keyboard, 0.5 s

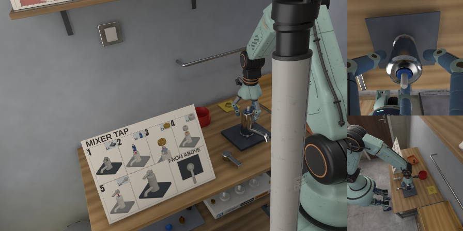R 257 650 924, 0 100 1, 99 0 -14, 67, tips 0 -42 147, 36 20 147, -35 21 146. Base. Camera 777, -6 56 83, 99 11 0

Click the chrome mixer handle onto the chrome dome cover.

> a4 r64 s4 q40 x5 thumb 0 5 0 index -4 -2 0 middle 4 -4 0
